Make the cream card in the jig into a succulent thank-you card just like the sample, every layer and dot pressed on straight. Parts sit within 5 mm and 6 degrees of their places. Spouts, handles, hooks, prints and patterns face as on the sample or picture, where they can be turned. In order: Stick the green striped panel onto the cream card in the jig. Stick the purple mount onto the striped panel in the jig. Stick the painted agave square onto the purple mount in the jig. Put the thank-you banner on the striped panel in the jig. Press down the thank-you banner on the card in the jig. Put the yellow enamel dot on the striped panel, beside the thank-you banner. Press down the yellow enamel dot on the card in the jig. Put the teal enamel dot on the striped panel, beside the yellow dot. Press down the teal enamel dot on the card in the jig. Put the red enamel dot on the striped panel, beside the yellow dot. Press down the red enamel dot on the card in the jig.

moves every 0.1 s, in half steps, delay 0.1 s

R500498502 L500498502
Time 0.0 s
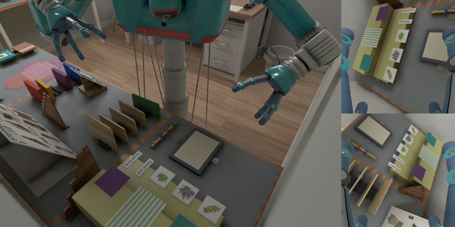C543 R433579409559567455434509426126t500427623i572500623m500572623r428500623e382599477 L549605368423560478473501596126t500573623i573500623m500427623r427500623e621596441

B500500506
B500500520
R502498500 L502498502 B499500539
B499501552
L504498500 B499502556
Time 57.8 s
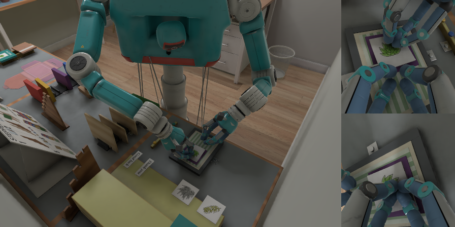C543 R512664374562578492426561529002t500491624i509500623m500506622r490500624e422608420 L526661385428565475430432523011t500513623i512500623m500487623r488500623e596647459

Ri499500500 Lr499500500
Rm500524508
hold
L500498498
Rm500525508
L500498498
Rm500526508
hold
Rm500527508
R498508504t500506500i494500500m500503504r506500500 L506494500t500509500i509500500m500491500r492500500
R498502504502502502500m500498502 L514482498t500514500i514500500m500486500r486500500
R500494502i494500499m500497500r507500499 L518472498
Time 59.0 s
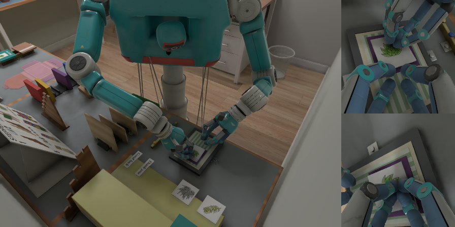C543 R512664374562578492426561529000t500493624i509500625m500506623r491500625e422608420 L527660384428565475430432523019t500517623i516500623m500484623r484500623e597647459

R500484502t500506497i491500496m500493497r509500496 L520470500
R512478506t500506497m500494497r508500496 L520470500
R532484514r508500496 L520470500e510494494
R536500518t500506497i491500496m500493497r509500496 L520470500e508494496
R518514510 L520472500
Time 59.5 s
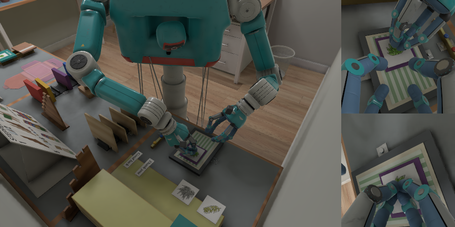C543 R517662376561579492426560530000t500494625i508500625m500506624r492500625e425606419 L533652384428565475430432523039t500526623i526500623m500474623r473500623e601645457

R502516504r508500496 L514478500
R498512502m500494497 L506488500
R498506500
R498506502i492500496
R498510502t500505497
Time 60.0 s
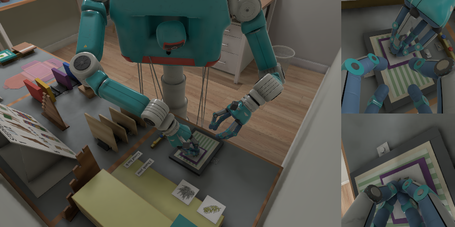C543 R518664376562578492426561530000t500494625i507500625m500505624r492500625e426607420 L535649384428565475430432523039t500526623i526500623m500474623r473500623e602644456

R498514502i493500496m500495497r507500496
R498516502i493500496r508500496
Rt500506496i492500495m500494496r509500495
R498512502t500507496
R498506502
R498502502t500506497
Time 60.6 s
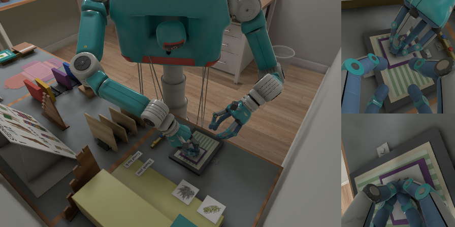C543 R518664376562578492427561529000t500494624i507500624m500505623r492500625e426608420 L535649384428565475430432523039t500526623i526500623m500474623r473500623e602644456

R498500502i492500496
R498492502
R498478502i492500496m500495497
R494460506i492500496r508500496
R480448514
